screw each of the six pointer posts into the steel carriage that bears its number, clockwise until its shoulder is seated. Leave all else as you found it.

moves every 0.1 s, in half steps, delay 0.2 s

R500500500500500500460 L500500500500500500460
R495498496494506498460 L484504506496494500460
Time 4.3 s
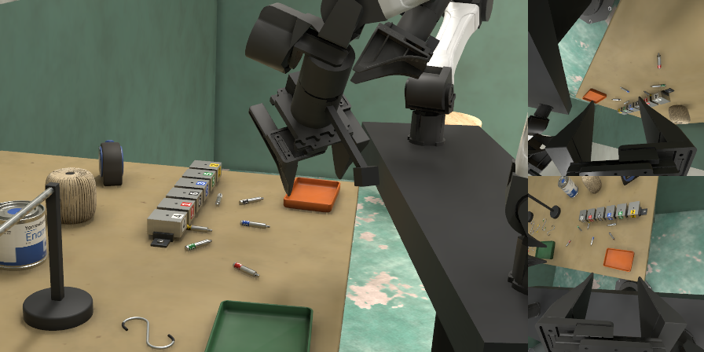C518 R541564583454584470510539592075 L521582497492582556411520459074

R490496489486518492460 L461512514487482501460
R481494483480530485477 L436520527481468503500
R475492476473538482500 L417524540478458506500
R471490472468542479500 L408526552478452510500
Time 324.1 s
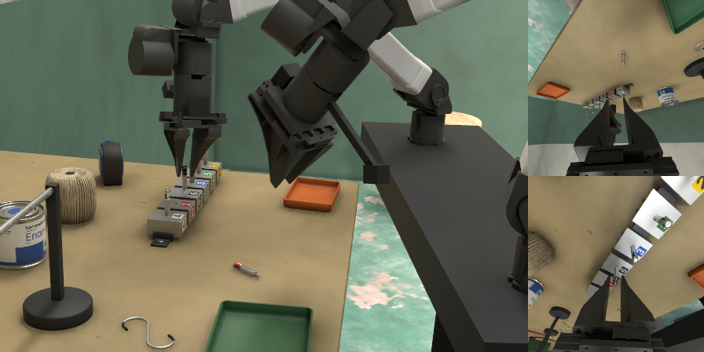C518 R475596546508598480589502545018 L509580489458581542429500430024

R503494499503474503500
hold
hold
R493488501497548503482
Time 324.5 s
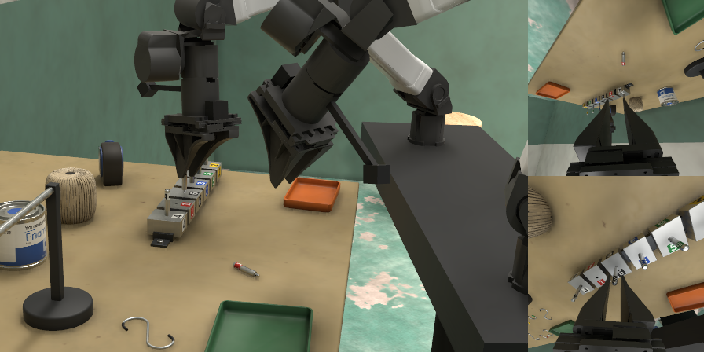C518 R475597546510598485575502566018 L509580489458581542429500430024

R486486507497600503500
R489492504496626500500
R491496505496632498500
R493496506496630498500
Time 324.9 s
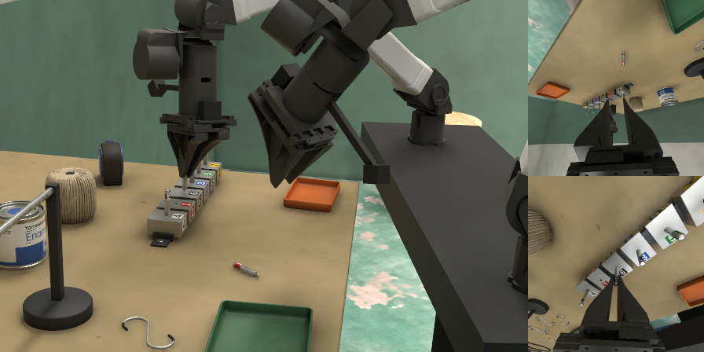C518 R474597546503598481595503530007 L509580489458581542429500430024

R493498506499628497500
R495498507499630497500
R496498505499630497500
R499498506501630498500
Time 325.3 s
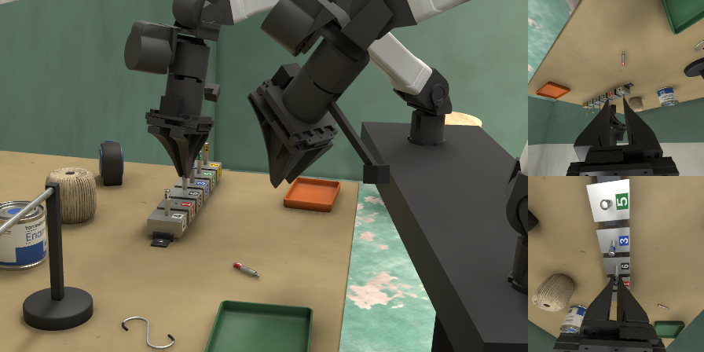C518 R473597546487598483577499436007 L509580489458581542429500430024

R501498507500628496500
R503498508498630495500
R503498508498628495500
R503498508496630494500
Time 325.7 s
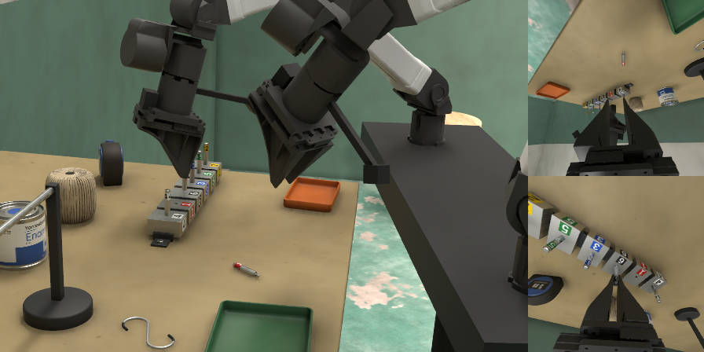C518 R473597547480598496511498401007 L509580489458581542429500430024

R504498506493630495500
R504498506493630495500
R503498503493614495511
R504498495493532497500
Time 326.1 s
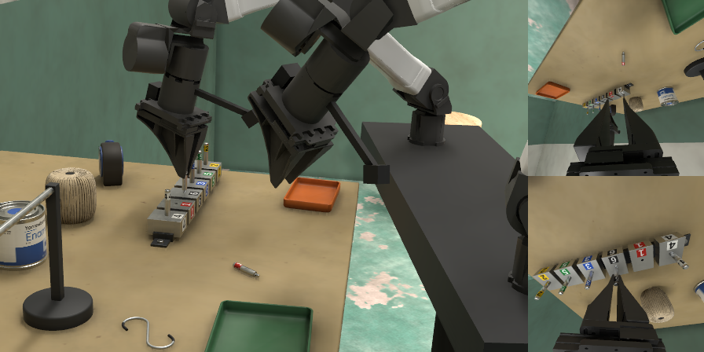C518 R473597547484598512431497428007 L509580489458581542429500430024

R506498487494442499500
R503496488497386501500
R498492495500372504500
R497494497499370506500
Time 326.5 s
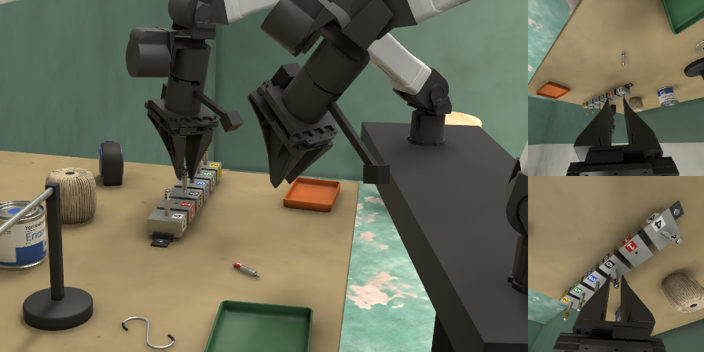C518 R475597546485599508436497423018 L509580489458581542429500430024

R496498494499372506500
R501498494502370505500
R501496492502370505500
R501496494500372504500
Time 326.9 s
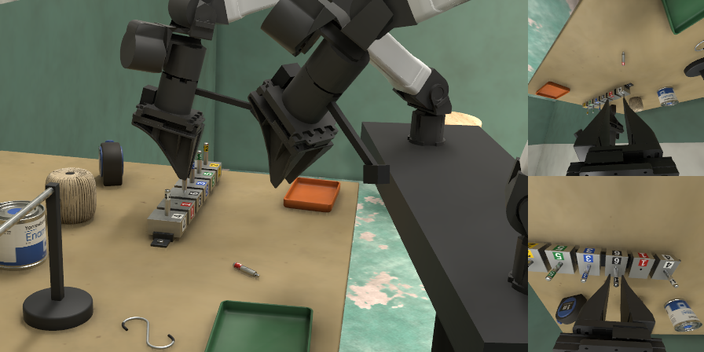C518 R474597546482598494519497402018 L509580489458581542429500430024

R501498494500374504500
R502500496500372504500
R502500494500372504500
R503500497501372503500
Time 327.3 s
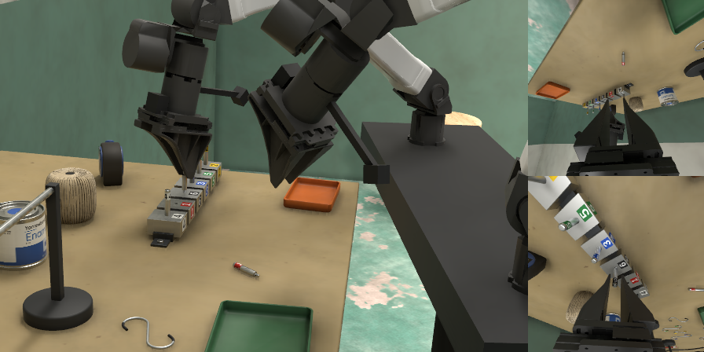C518 R475597546489598483582499442018 L509580489458581542429500430024

R505498498501372503500
R505498498501372503500
R502498496501388503482
R500496496499472502500
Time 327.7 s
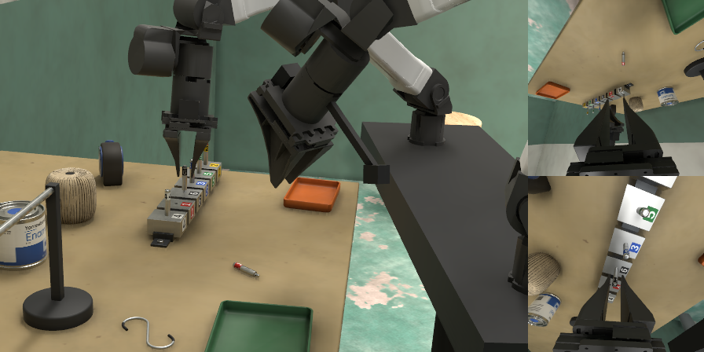C518 R475597546503598481597502526018 L509580489458581542429500430024

R499496497498562499500
R496498500498614499500
R493496501496626498500
R493496501496628498500
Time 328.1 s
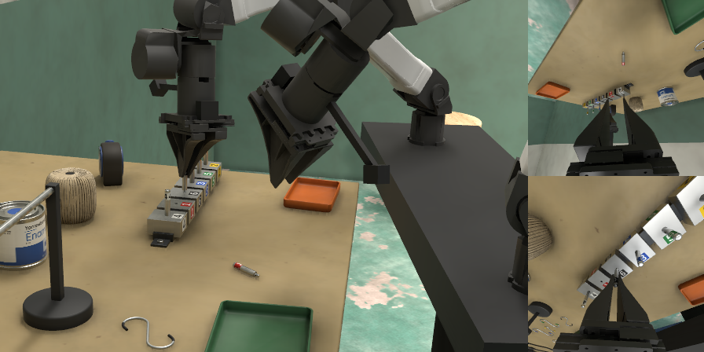C518 R474597547503598481596502528007 L509580489458581542429500430024

R493496501496628500500
R493496501496630500500
R493498501498630499500 L504500495
R495498502498628499500
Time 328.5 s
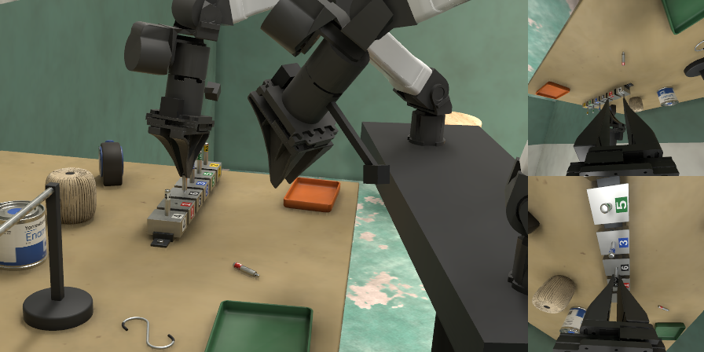C518 R474597547489598483583500445007 L509580489458581542429500430024

R497496503499626497500
R498498506497630497500
R498496506496630498500
R498496506496628498500
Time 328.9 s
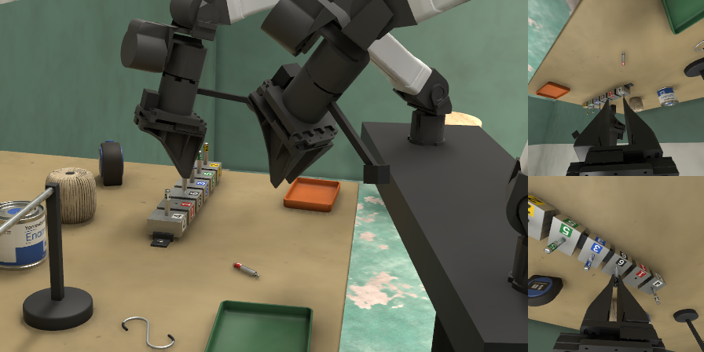C518 R474597547481598496511498401007 L509580489458581542429500430024

R497498507495630496500
R497496507493632497500
R498496506494614498511
R500496500496532498500
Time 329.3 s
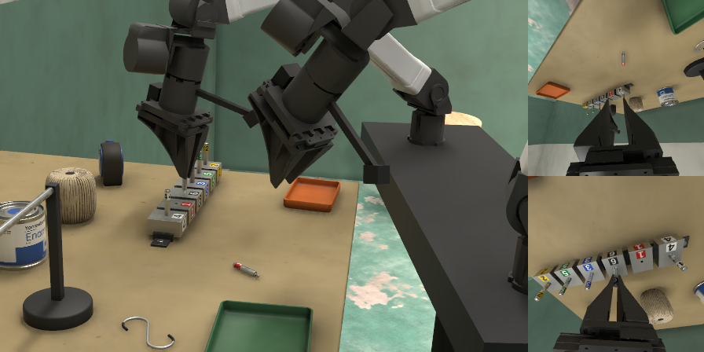C518 R474597547486598512423497436007 L509580489458581542429500430024

R501496492496442500500
R500496491497388503500
R498498495500372504500
R499498497502372505500
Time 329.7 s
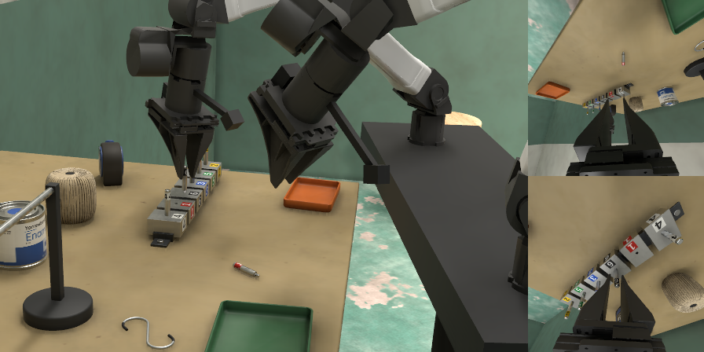C518 R474597545485599507436496423018 L509580489458581542429500430024

R497498497502370505500
R498498495501370507500
R499498493499370506500
R502500494500372504500
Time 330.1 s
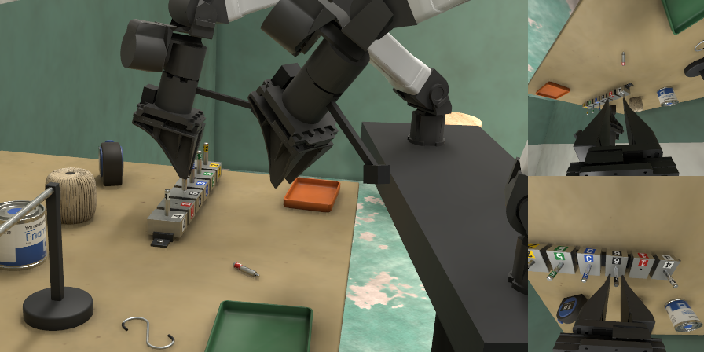C518 R474597546481598496508497400018 L509580489458581542429500430024

R506496496501370503500
R506496496503372503500
R504496495501372503500
R501496494500370504500
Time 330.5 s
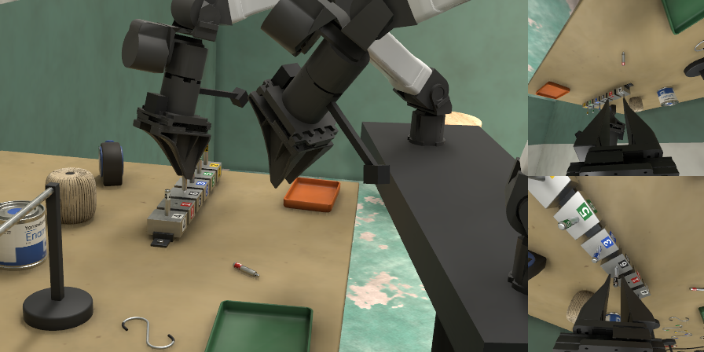C518 R475597546491598482587499451018 L509580489458581542429500430024

R500496496498374504500
R502498496500374504500
R502498494501380503500
R502498494499420502500
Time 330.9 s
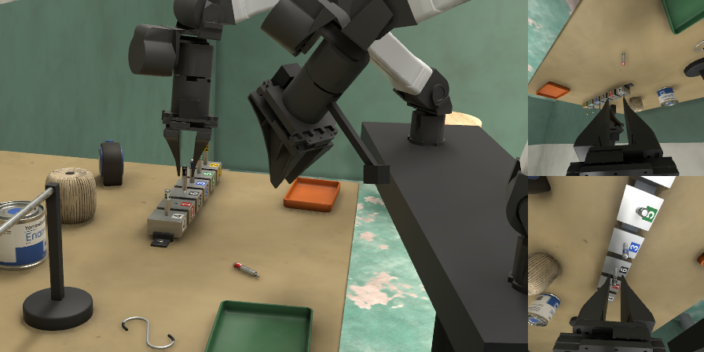C518 R475597546504598481597502525018 L509580489458581542429500430024

hold
R504502495498492499500
hold
hold
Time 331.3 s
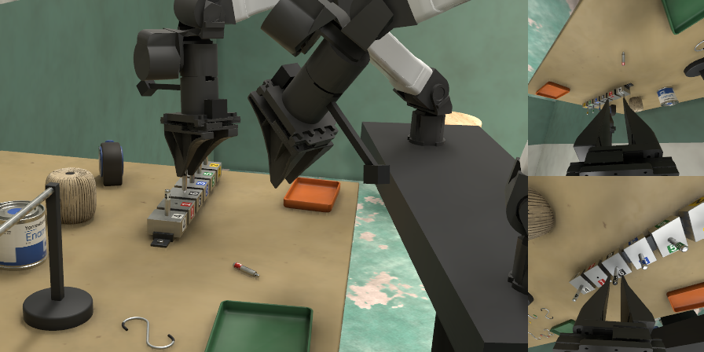C518 R475596546510598484576503565018 L509580489458581542429500430024

R497500501498548499482
R491500505498598499500
R493498501498626499500
R495498502496630498500
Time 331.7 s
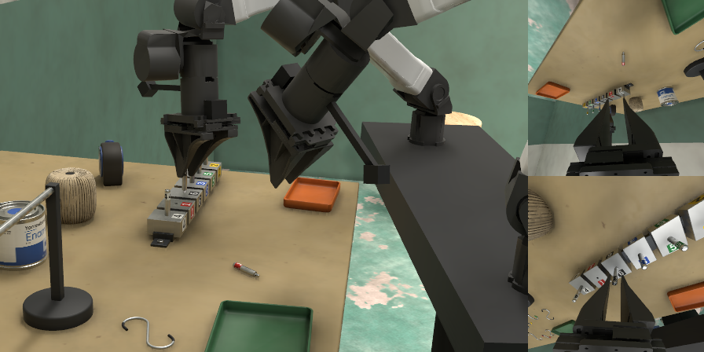C518 R474597546507598482587503549008 L509580489458581542429500430024

R495498502496628498500
R495498502496628498500
R495498502498626499500
R497498503499628497500
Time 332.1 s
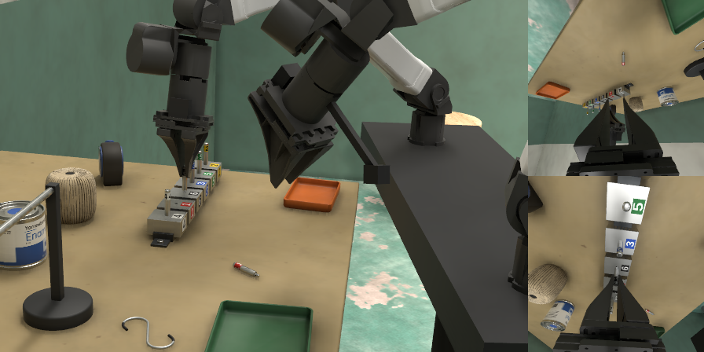C518 R474597546492598481593500464007 L509580489458581542429500430024

R498498504499628497500
R500498504499628497500
R502498505500628496500
R502498505497628497500
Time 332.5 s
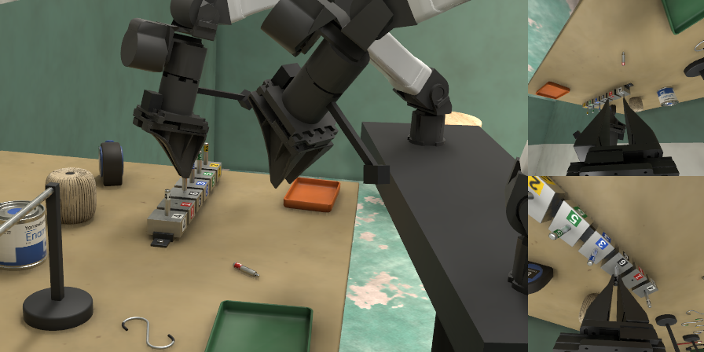C518 R474597546481598492532498405007 L509580489458581542429500430024

R502496505495628496500
R502498505493630495500
R502496505493632495500
R500496504493616497511
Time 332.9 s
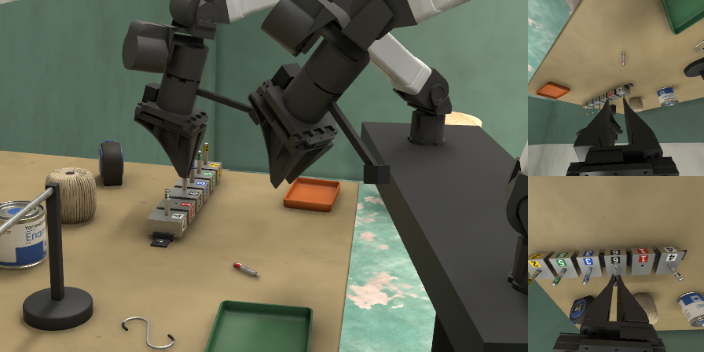C518 R474597547482598508449498414007 L509580489458581542429500430024

R502496496494532498500
R505496489494440499500
R502496490497388501500
R500496496500372504500
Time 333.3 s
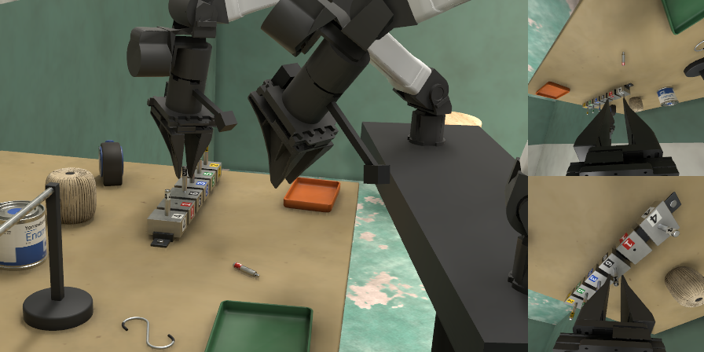C518 R474597546488598513416497446018 L509580489458581542429500430024

R496494498502370505500
R497496497500372504500
R499496493500370504500
R500500491499370506500
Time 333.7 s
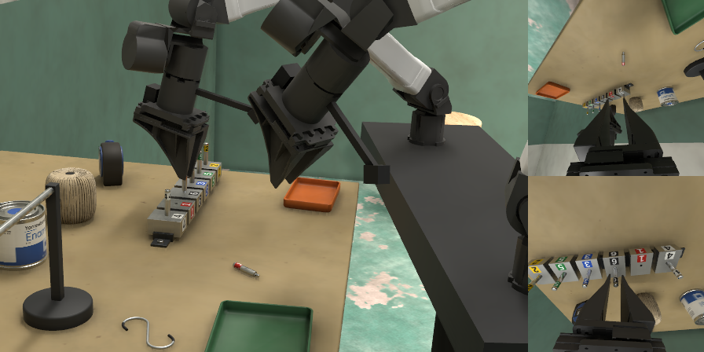C518 R474597546482598500485497401018 L509580489458581542429500430024

R501500492499372506500
R504500495501372503500
R505498498503374503500
R504498495500372504500
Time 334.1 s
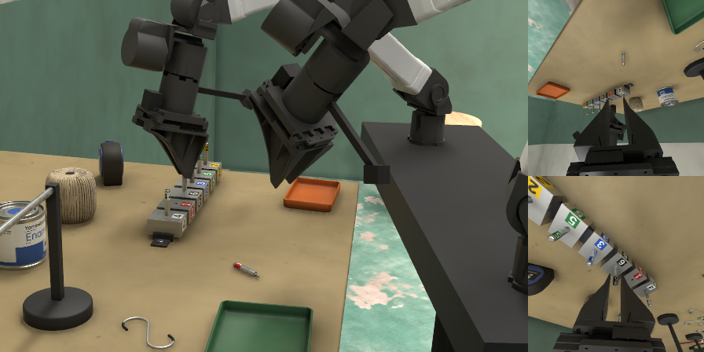C518 R475597546488598484575499434018 L509580489458581542429500430024

R502500494500374504500
R504498495501372503500
R506496496501372503500
R502494494498388504482
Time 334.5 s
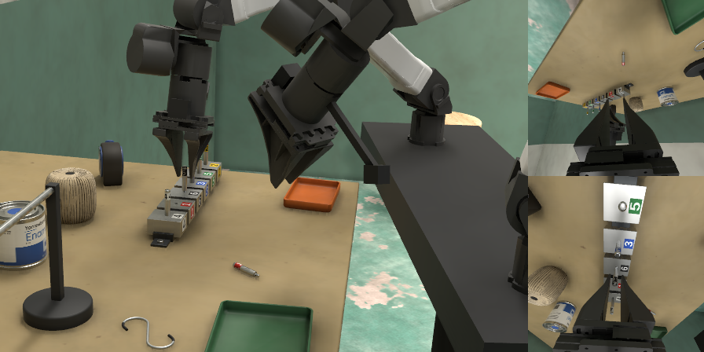C518 R475597546501598481599502515018 L509580489458581542429500430024

R498496495498470504500
R497496497499562502500
R494496504498614499500
R493496506497628497500
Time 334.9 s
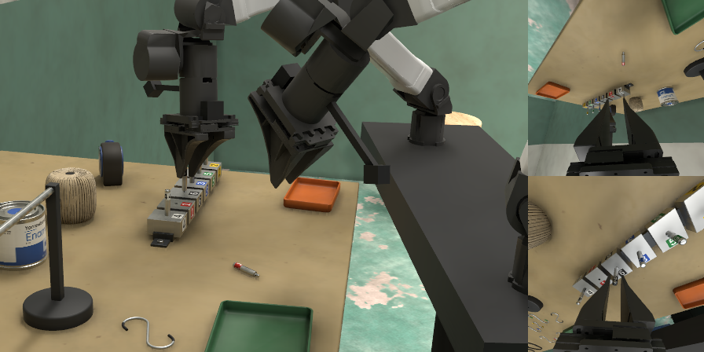C518 R474597546506598482588503547018 L509580489458581542429500430024

R495496502496628498500
R495494502496628498500
R496496505498628499500
R497496503499626497500
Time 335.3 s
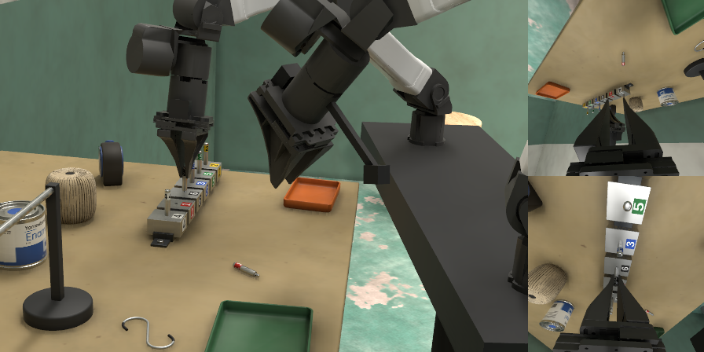C518 R474597546492598481593501464007 L509580489458581542429500430024

R498496506499626497500
R501496507499628497500
R501496507500628496500
R501496507498628495500
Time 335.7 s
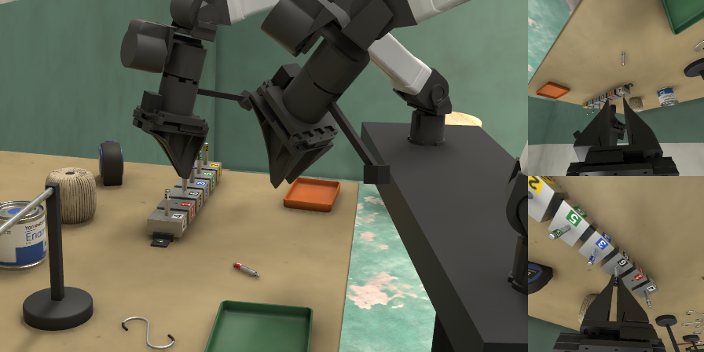C518 R473597546480598494521498402007 L509580489458581542429500430024

R502496505495630496500
R502496505493630495500
R502496505493630495500
R502496505493614497511
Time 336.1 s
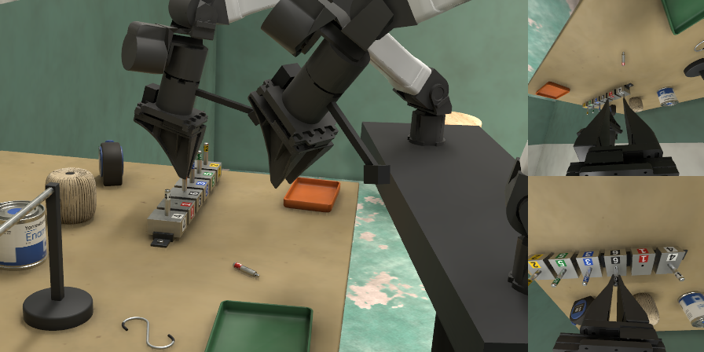C518 R474597547483598510439498421007 L509580489458581542429500430024

R503494497494530498500
R505494489494442499500
R503494488497388503500
R499494493500372504500
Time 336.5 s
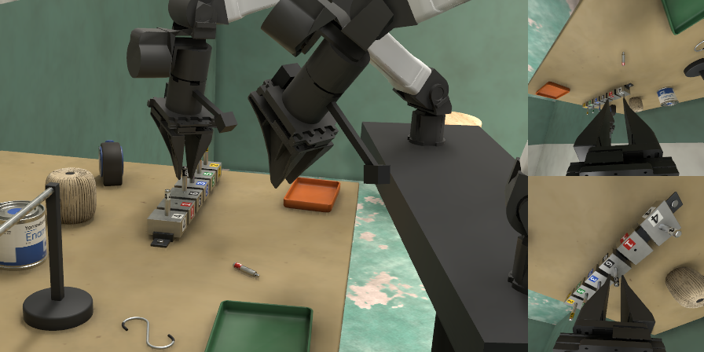C518 R474597546489599513416497446018 L509580489458581542429500430024

R497492497502370505500
R496492494499370506500
R498496490499372506500
R500498491499374506500
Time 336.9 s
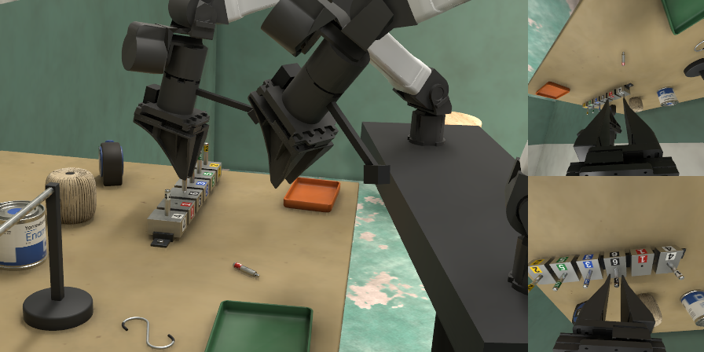C518 R474597546482598500487497401018 L509580489458581542429500430024

R502500494502374505500
R505500498503370503500
R505500498501372503500
R506498496501374503500
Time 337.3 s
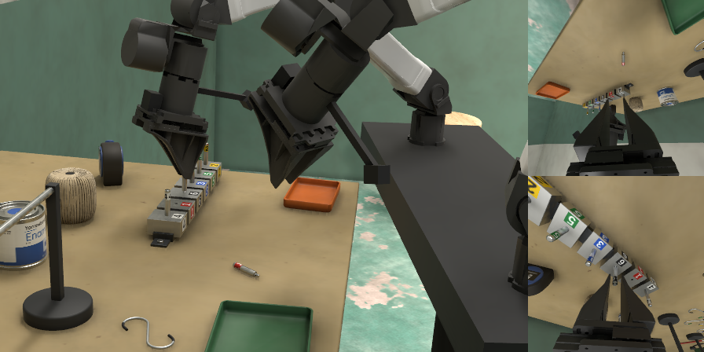C518 R474597545485598485568499426018 L509580489458581542429500430024

R504498495501372503500
R506498496501374503500
R504496495500374504500
R502498496498382504500
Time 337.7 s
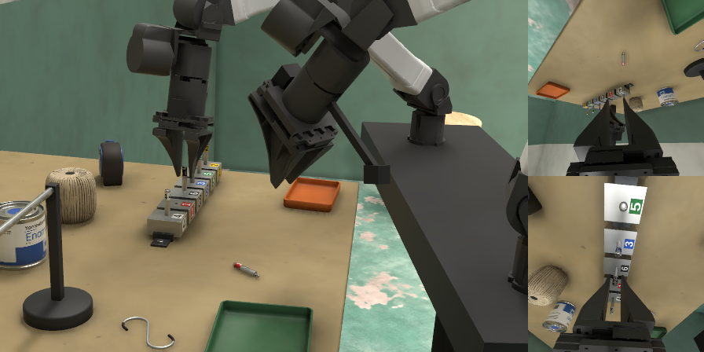C518 R475597546500598480600501505018 L509580489458581542429500430024

R505496498499420502500
R507494494
hold
hold
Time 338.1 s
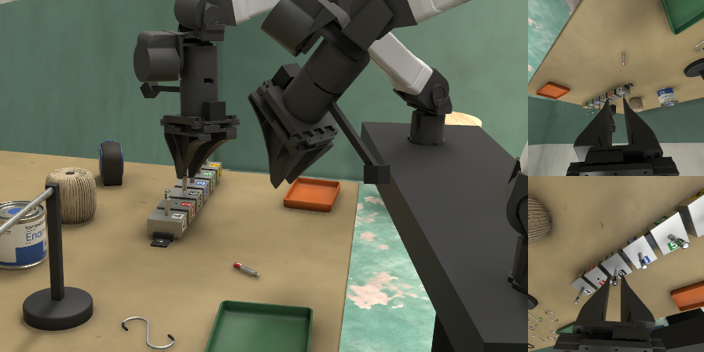C518 R475597546510598484576503565018 L509580489458581542429500430024

R497492503498548499482
R491492507498598499500
R490492502498626499500
R490492502497630501500
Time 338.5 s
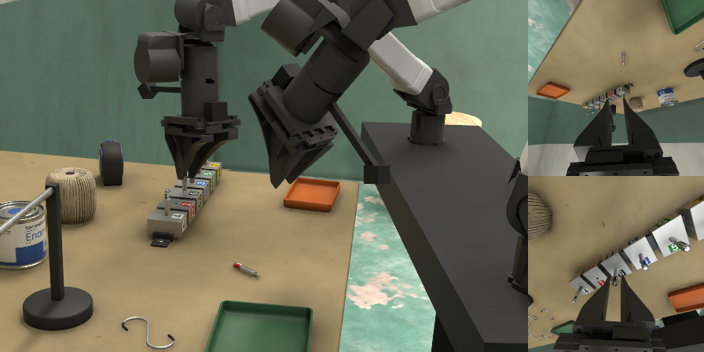C518 R475598546508598483587502549018 L509580489458581542429500430024

R488494502496632500500
R494498504496630498500
R495498502498628499500
R497498503499628497500
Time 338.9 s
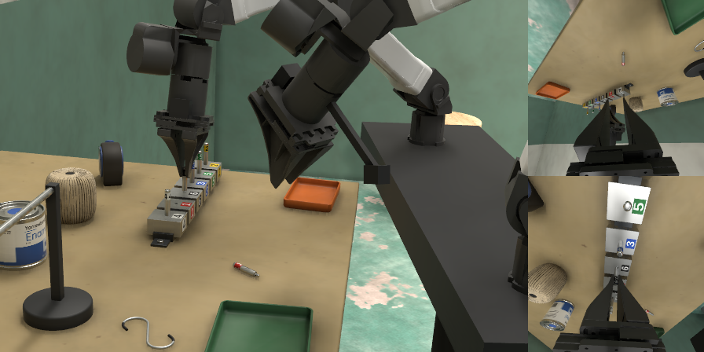C518 R474597546492598480593500464007 L509580489458581542429500430024

R498498504499628497500
R502498505500626496500
R501498507498628495500
R504498506495630496500
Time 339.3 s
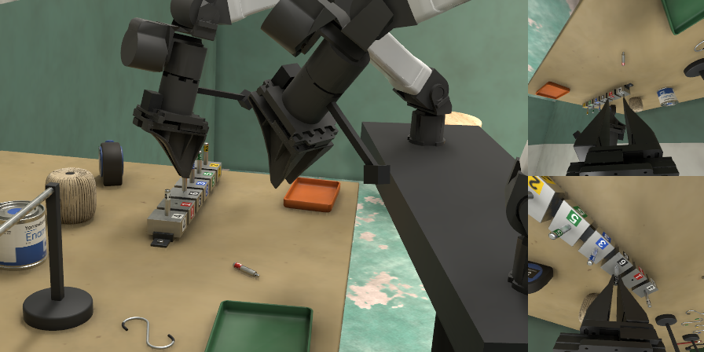C518 R473597546481598492532499405007 L509580489458581542429500430024

R504498506495628496500
R504498506495630496500
R504498506493628495500
R503498503492614494511
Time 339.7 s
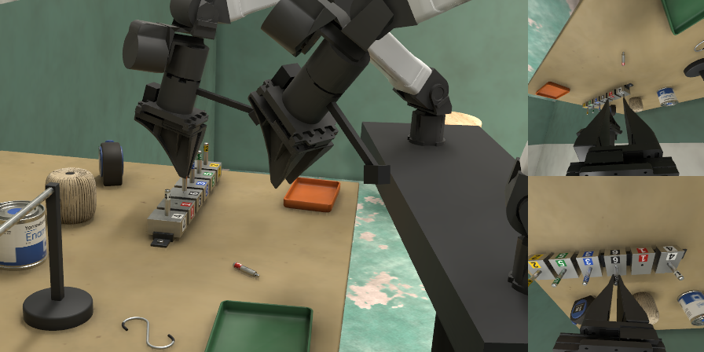C518 R474597547481598508448497414007 L509580489458581542429500430024

R504498495493534495500
R505498489496442498500
R500498489498388504500
R497498492500374504500
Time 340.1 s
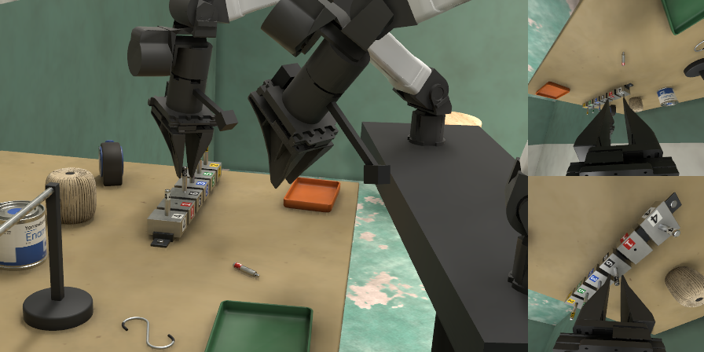C518 R475597546489599513416497446018 L509580489458581542429500430024

R500500496500370504500
R501500494500370504500
R499500493502370505500
R501498494502372505500
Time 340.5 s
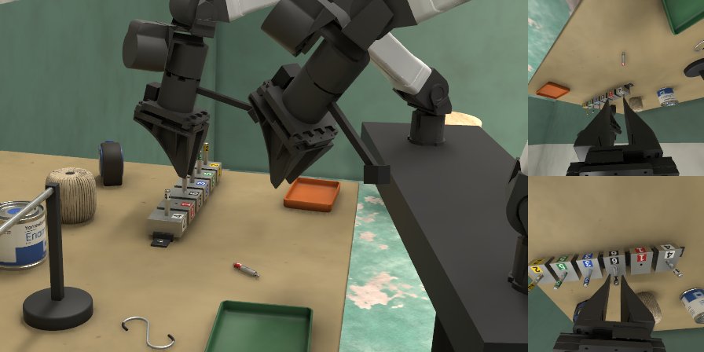C518 R474597546481598497497496400018 L509580489458581542429500430024

R501500494502370505500
R502502494501370503500
R502502494501372503500
R502502494501372503500
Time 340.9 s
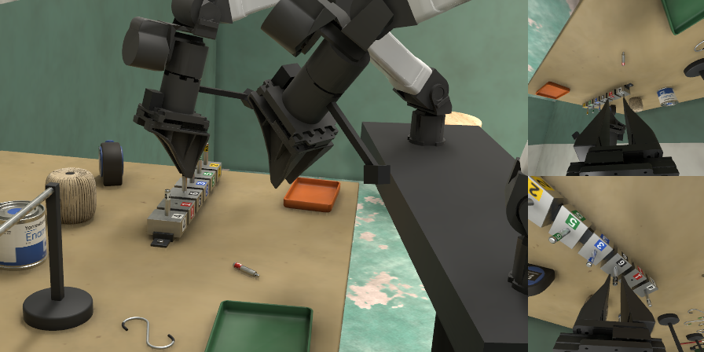C518 R475596546487598484575499434018 L509580489458581542429500430024

R502504494500372504500
R502504494500374504500
R504504495501372503500
R505502498502390501482
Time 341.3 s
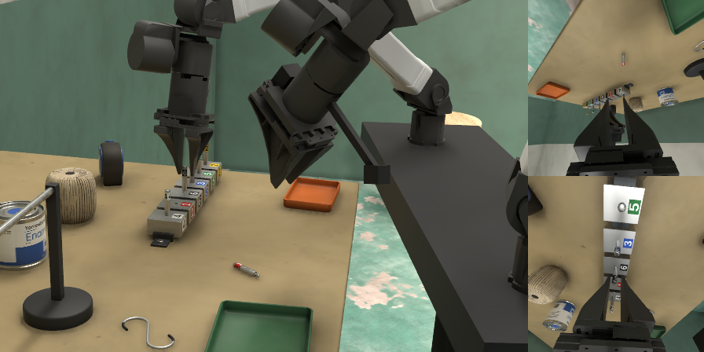C518 R474596546499598480600502505018 L509580489458581542429500430024

R499500502500470500500
R491502505500562500500
R494502504499616497500
R495502502497630497500
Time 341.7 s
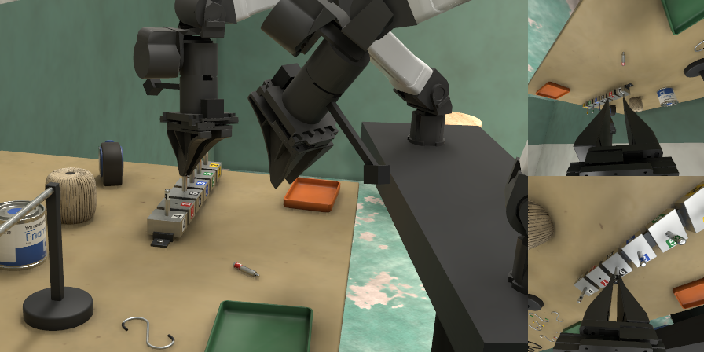C518 R474596546506598482588503548007 L509580489458581542429500430024

R497502503496628498500
R497504503497628497500
R497504503497628497500
R498504504499630497500
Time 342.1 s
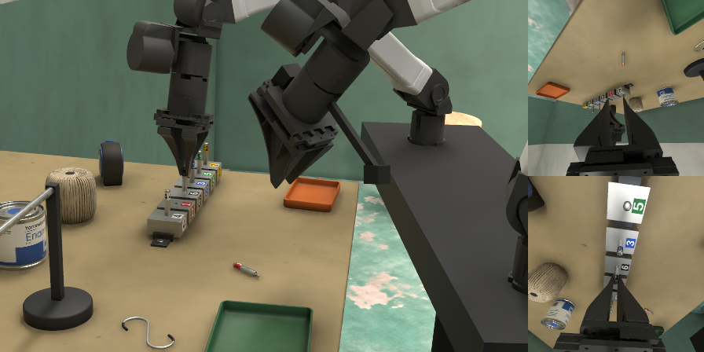C518 R474596546490598481589500455007 L509580489458581542429500430024

R500504504500628496500
R501504507500628496500
R504504506498628495500
R504504506496628494500
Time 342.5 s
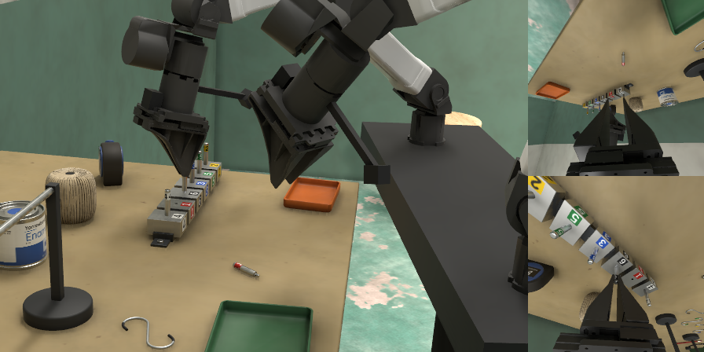C518 R473596546481598492532498405007 L509580489458581542429500430024

R504504506496630494500
R505504504494630493500
R503502503493630495500
R503502503492614494511
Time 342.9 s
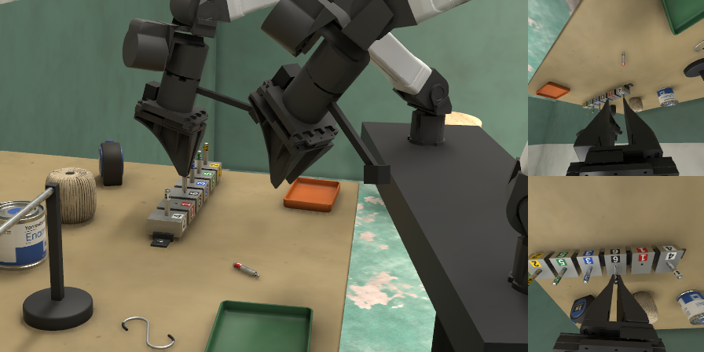C518 R474596547481598508448498414007 L509580489458581542429500430024

R504502495493532495500
R506502487494442498500
R503502488497388501500
R498502495500372504500
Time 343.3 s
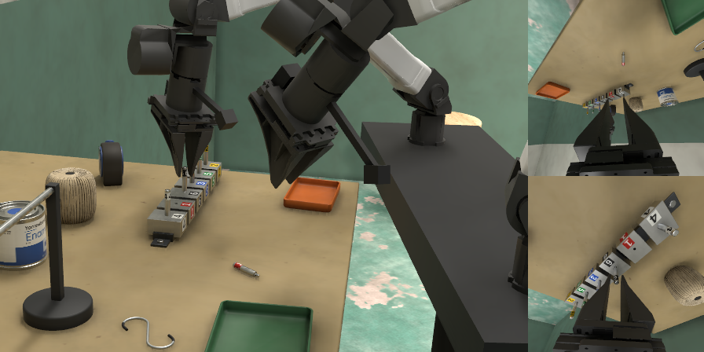C518 R474596546488599513416497446018 L509580489458581542429500430024

R499504497502370505500
R502504496503372503500
R502502494503370503500
R503502493503372503500
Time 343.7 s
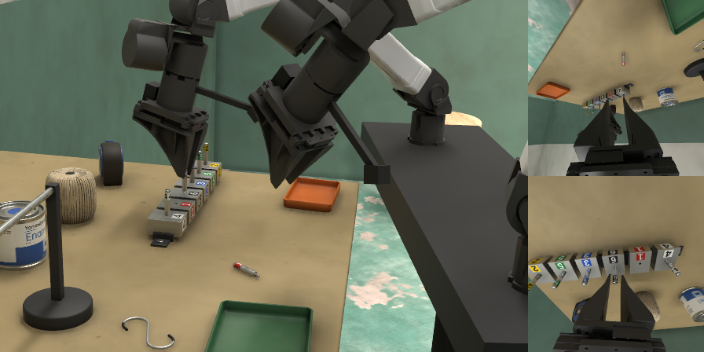C518 R474596546480598497497496400018 L509580489458581542429500430024

R501504494500372504500
R501504494500372504500
R502504496501370503500
R504504495503372503500
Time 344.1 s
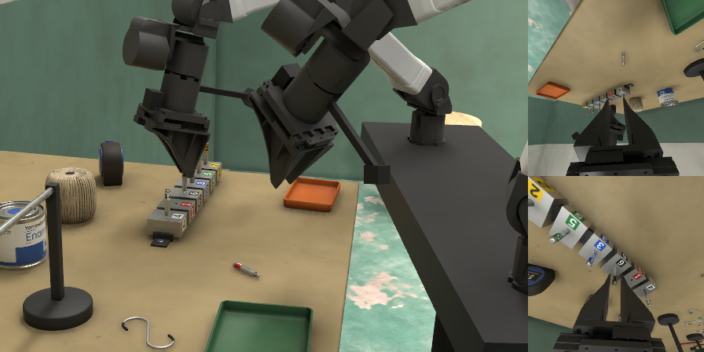C518 R475596546486598485567498426018 L509580489458581542429500430024

R504504495501374503500
R502504494501372503500
R505504498501374503500
R504504495501382503500
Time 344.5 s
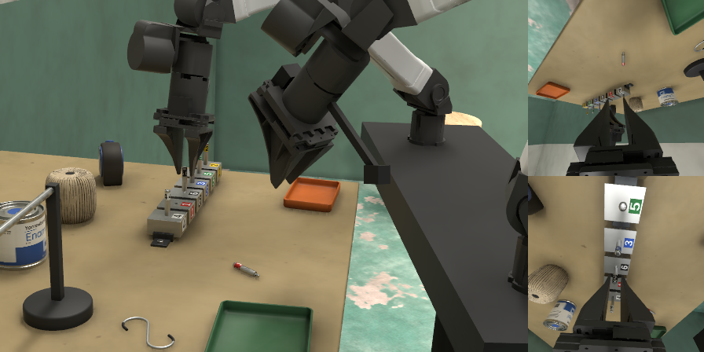C518 R475596546499598480600502505018 L509580489458581542429500430024

R505504493500422500500
R506502496500466500500
hold
hold
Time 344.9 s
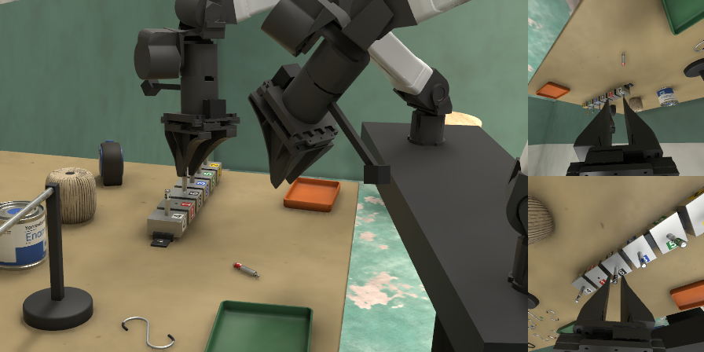C518 R475596546510598484576503565018 L509580489458581542429500430024

R496498500498548499482
R491498507498598499500
R490498502498624499500
R494498504499632497500
